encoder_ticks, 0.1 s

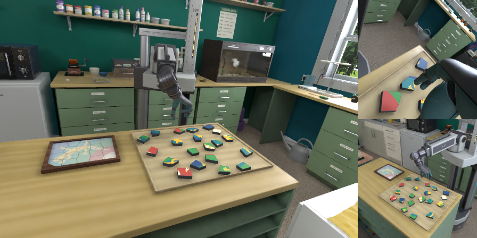R joints -8 82 13 31 -101 -120, 452 143 112, 0 -1 -100, -62 78 -1, 64, tips 15 8 122, 23 87 123, 6 87 123, -9 31 78, -18 32 70. Torso joints 703. Base. Camera 1405 136 490, -92 0 -38, -4 100 9
1958,2979,13,2403,902,688,64,15,8,122,23,87,123,6,87,123,-9,31,78,-18,32,70,703,0,0,2048

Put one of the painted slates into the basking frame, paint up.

1892,2964,17,2393,890,642,64,15,8,122,23,87,123,6,88,123,-9,31,77,-18,33,71,703,0,0,2048
